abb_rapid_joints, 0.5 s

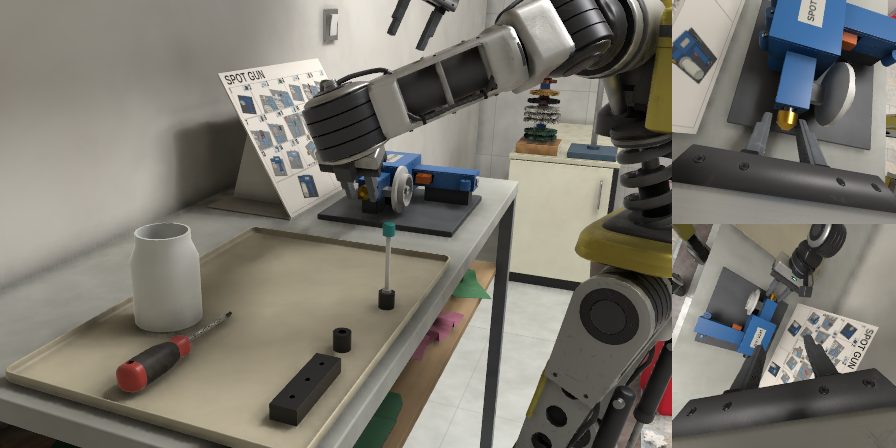R joints 101 23 -72 96 98 -85 -74, 441 20 334, 19 39 -90, 44 79 43, 54. L joints 53 56 -69 108 83 -55 -26, 440 142 61, 18 -54 -82, -94 -33 1, 34. Torso joints 466. Base. Camera -328 1050 391, 64 -70 -31, -74 -68 1
T_ROB_R: MoveAbsJ [100.9,22.7,-72.5,96.5,97.6,-85.2,-74.2], vmax, fine, tool0;
T_ROB_R: g_MoveTo 53.8;
T_ROB_L: MoveAbsJ [53.2,56.0,-68.6,108.4,83.0,-55.1,-26.1], vmax, fine, tool0;
T_ROB_L: g_MoveTo 34.1;
Set_torso [466.1];
Set_base [0.0,0.0,0.0];

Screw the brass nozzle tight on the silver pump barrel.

T_ROB_L: MoveAbsJ [55.6,37.1,-65.2,62.9,123.6,-90.8,-36.7], vmax, fine, tool0;
